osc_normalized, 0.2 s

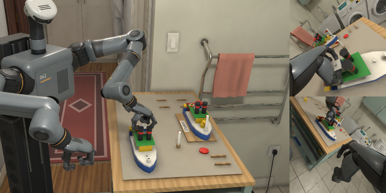R 500 -300 1052, 1 0 -100, 50 87 0, 18, tips 17 22 108, 26 70 109, 6 44 75, -13 41 67. L 510 125 981, 0 0 -100, -64 -77 0, 17, tips 17 -23 108, 26 -68 108, 6 -45 64, -14 -43 57. Base. Camera 1059 -956 1711, -41 81 -42, 88 47 4

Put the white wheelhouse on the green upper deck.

[0.000, 0.000, 0.000, 0.000, 0.000, 0.000, 0.61, 0.000, 0.000, 0.000, 0.000, 0.000, 0.000, 0.000, 0.000, 0.000, 0.000, 0.000, 0.000, -0.008, -0.001, -0.001, 0.000, 0.000, 0.000, 0.97, 0.000, 0.000, 0.000, 0.000, 0.000, 0.000, 0.000, 0.000, 0.000, 0.000, 0.000, 0.000, 0.000, 0.000, 0.000]
